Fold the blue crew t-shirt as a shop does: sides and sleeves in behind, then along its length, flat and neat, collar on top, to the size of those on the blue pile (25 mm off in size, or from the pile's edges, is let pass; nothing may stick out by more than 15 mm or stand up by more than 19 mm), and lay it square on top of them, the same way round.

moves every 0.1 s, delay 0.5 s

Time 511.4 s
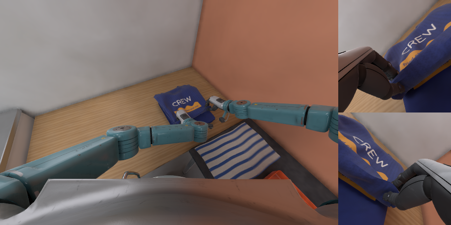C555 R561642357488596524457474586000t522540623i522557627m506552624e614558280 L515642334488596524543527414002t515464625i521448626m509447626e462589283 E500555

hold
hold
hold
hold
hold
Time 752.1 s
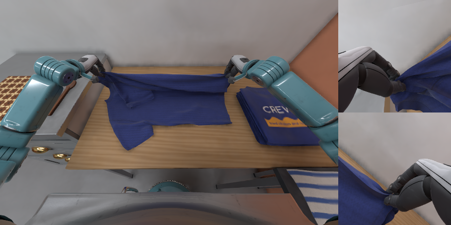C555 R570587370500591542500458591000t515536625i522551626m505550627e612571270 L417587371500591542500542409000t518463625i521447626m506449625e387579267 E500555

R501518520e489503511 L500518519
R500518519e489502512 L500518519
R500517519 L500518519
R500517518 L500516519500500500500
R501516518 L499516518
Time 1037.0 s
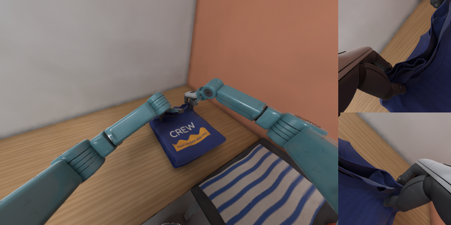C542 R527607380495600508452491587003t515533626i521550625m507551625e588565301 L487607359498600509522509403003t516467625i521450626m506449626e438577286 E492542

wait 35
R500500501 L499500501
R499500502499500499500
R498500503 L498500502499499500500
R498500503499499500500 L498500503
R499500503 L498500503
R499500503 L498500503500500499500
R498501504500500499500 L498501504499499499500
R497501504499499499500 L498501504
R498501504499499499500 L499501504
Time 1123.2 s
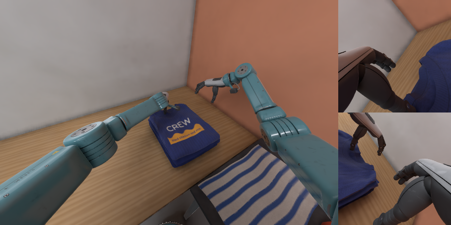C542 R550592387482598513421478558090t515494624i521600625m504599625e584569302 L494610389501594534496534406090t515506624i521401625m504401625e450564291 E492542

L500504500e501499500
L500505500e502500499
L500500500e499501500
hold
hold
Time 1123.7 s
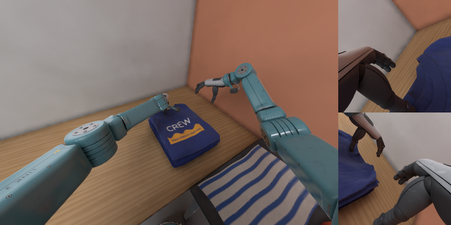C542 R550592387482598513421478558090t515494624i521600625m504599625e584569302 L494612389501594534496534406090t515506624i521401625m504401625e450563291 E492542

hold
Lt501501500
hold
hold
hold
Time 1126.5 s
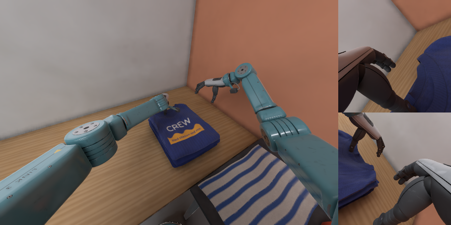C542 R550592387482598513421478558090t515494624i521600625m504599625e584569302 L493612390500594535496535406092t516507624i521401625m504401625e450563291 E492542

L498502503503500501500t498496501
L498502503503500501500t498495501
L498501503503500501500
Lt498494501
L498502503503500501500
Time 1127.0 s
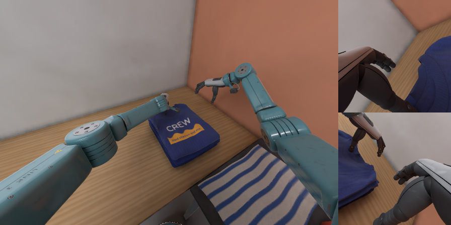C542 R550592387482598513421478558090t515494624i521600625m504599625e584569302 L493612391499593537495537407093t517509623i521401625m504401625e451563291 E492542

Lt498495501
L498502502502500501500
L497502503502500501500
L497502503503500501500t499495501
L498502502502500501500
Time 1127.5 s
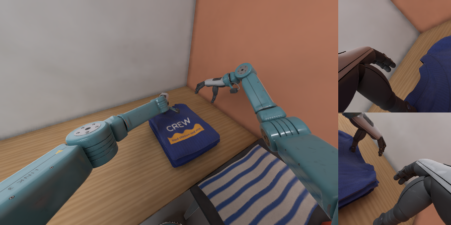C542 R550592387482598513421478558090t515494624i521600625m504599625e584569302 L493611392498591540495540409091t515507624i521401625m504401625e451563291 E492542

hold
Lt499495501
hold
hold
Lt499496501
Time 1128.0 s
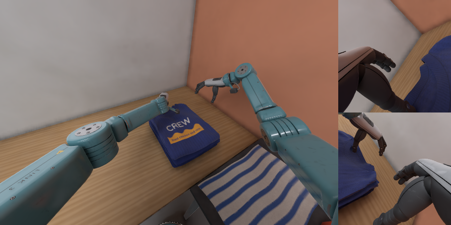C542 R550592387482598513421478558090t515494624i521600625m504599625e584569302 L492611392496590543494543410090t515506624i521401625m504401625e451564291 E492542

L498502502502500501500
L497502503
L497502503503500501500
L497502503t499496501
L497502503503500501500
L497502503503500501500
L497502503503500501500
L497502503503500501500t499496501
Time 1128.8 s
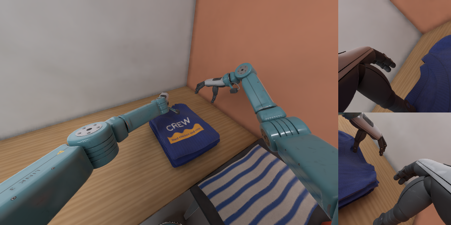C542 R550592387482598513421478558090t515494624i521600625m504599625e584569302 L492611393496590544494543410089t515505625i521401625m504401625e451564291 E492542

L497502503503500501500
L497502503
L497502503502500501500
hold
Lt499496500
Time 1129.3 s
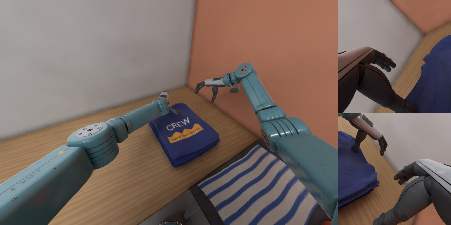C542 R550592387482598513421478558090t515494624i521600625m504599625e584569302 L492611393494588547493547412090t515506625i521401625m504401625e452564291 E492542

Lt499496500
hold
hold
hold
hold
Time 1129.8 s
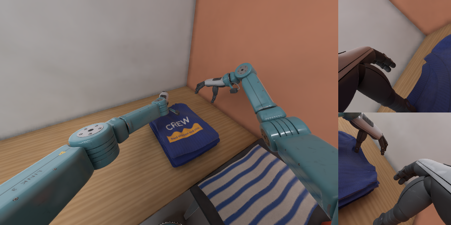C542 R550592387482598513421478558090t515494624i521600625m504599625e584569302 L492610394494587548493548413090t515506625i521401625m504401625e452564291 E492542

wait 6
L499495500
L498489500
L497485499
L498484496t500501500
L496484493t501503500
L494484491
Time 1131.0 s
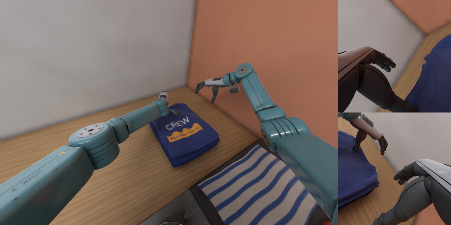C542 R550592387482598513421478558090t515494624i521600625m504599625e584569302 L492610394493587548493548413089t515504624i521401625m504401625e451564291 E492542

L492485488
L490486486
L487488484498500500500
L485490483497499499500e473495499
L483493482496498499500e473495498
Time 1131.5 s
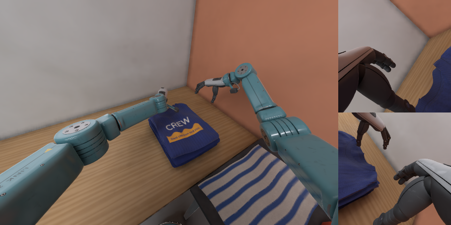C542 R550592387482598513421478558090t515494624i521600625m504599625e584569302 L490602391493587549493549413089t515505625i521401625m504401625e441562292 E492542

L481495481495498499500e474496496
L480497481494498498500e474497495
L479497481494498498500
L478499480494498498500
L478498480494498499500
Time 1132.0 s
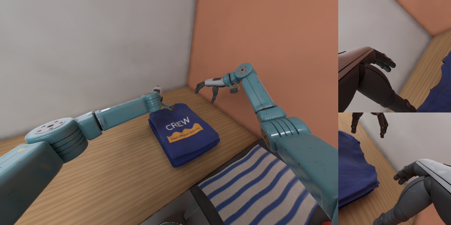C542 R550592387482598513421478558090t515494624i521600625m504599625e584569302 L483596382493588546494546411090t515505625i521401625m504401625e427561292 E492542

L479499480494498499500
L479498481494498498500
L479499482494497498500
L480499482495497499500
L481499482495498499500e481494491
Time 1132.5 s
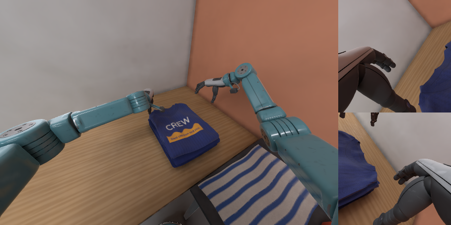C542 R550592387482598513421478558090t515494624i521600625m504599625e584569302 L471594371495593537499537407090t515505625i521401625m504401625e413560288 E492542

L482499483495499499500
L483498485495498499500
L484499486496498499500
L485499487496499499500
L486499488496499499500
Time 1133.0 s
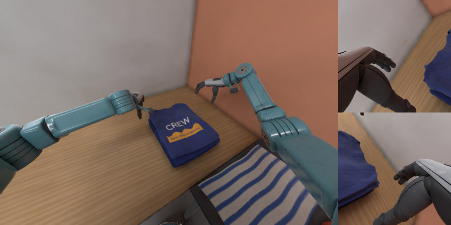C542 R550592387482598513421478558090t515494624i521600625m504599625e584569302 L461594361496596528503528404090t515505625i521401625m504401625e402559283 E492542

L488499489497499499500
L490499490497499499500
L493499494
hold
hold
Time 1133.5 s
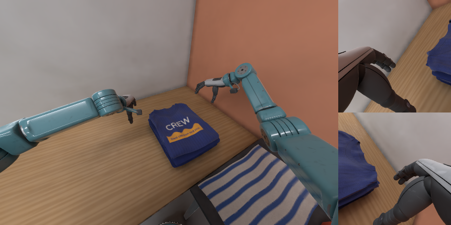C542 R550592387482598513421478558090t515494624i521600625m504599625e584569302 L452593353497598521506521402090t515505625i521401625m504401625e394557278 E492542

hold
L500500500
R500499500
R500496500e499496500 L500496500e501501499
R500489500e497490499 L500490500e504503497
R500482499e495482498 L500483499e506500495
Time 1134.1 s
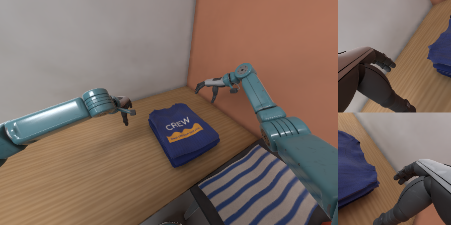C542 R550592387482598513421478558090t515494624i521600625m504599625e584569302 L449593351498598518507518402090t515505625i521401625m504401625e391557276 E492542

R500477499e495476498 L500478499e508496494
R500474499e495473499 L501473499501500500500e508492495
R500476500500500500500e495474499 L500476500e507490495
R500481500e495475498 L500481500e506489495
R500480500e495474498 L500481500e507487496
R500480500e495474498 L500480500e506486496
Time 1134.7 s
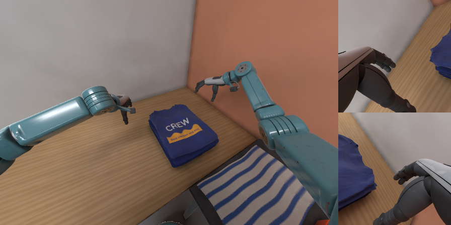C542 R550590389482598513421478558090t515494624i521600625m504599625e582567303 L449591352498598518507518402090t515505625i521401625m504401625e393562276 E492542

R500480500e495474499 L500480500e506486496
R500482500e496475498 L500482500e506487496
R500480501e496474499 L500481500e506486496
R500482500e496475499 L500481500e506486497
R500482500e495475499 L500482500e506486497
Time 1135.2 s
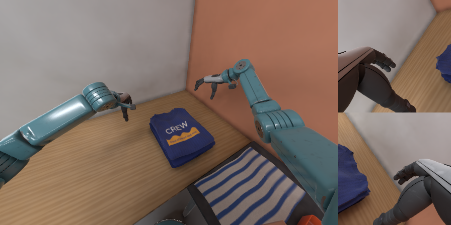C542 R550589393482598513421478558090t515494624i521600625m504599625e579564306 L448590356498598519507519402090t515505625i521401625m504401625e396567278 E492542

R500481500e495474499 L500481500e507486497
R500479501e495472499 L500480500e507486497
R500481501e496472499 L500481500e508487497
R500482500e495473499 L500482501e509489497
R500484500e495473499 L500484501e509490496
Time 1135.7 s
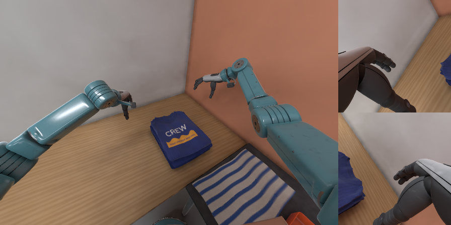C542 R549590396482598513421478558090t515494624i521600625m504599625e576561309 L448591359498598519507519402090t515505625i521401625m504401625e398570279 E492542

R500489500e495476500 L500489500499500500500e509494496
R500496500 Le508501497
hold
R500501501
R500499501
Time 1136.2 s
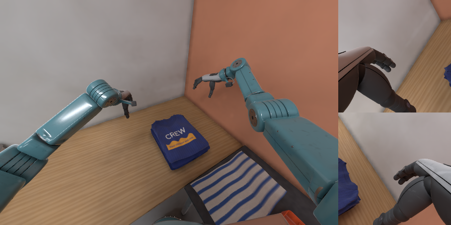C542 R549591399482598513421478558090t515494624i521600625m504599625e573557311 L448592362498598519507519402090t515505625i521401625m504401625e402574279 E492542

L500499500
B499500500
B492497499
B479492496
B465486494
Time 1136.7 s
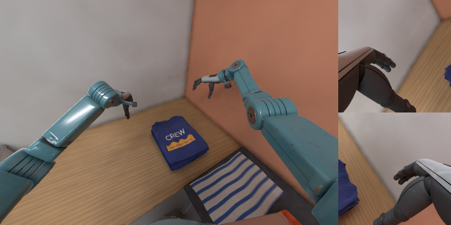C542 R549593399482598513421478558090t515494624i521600625m504599625e572557311 L448593362498598518507518402090t515505625i521401625m504401625e404577279 E492542

B455482492
B450480492
B450481492
B455483493
B466487494
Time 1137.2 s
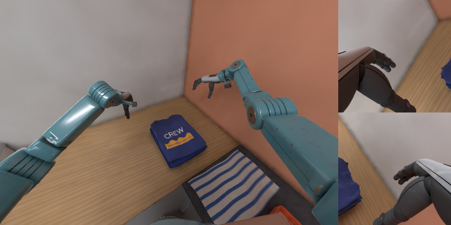C542 R549593399483598513421478558090t515494624i521600625m504599625e573556310 L448594362498598517507517402090t515505625i521401625m504401625e405577278 E492542

B479492496
hold
hold
hold
hold
